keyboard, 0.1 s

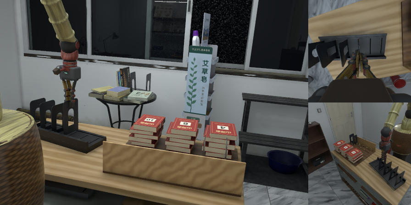R -380 396 1313, -1 100 1, 89 2 -46, 1. Base. Camera 588, 1 27 96, 100 -5 0

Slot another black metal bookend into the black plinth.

> a2 f1 x1
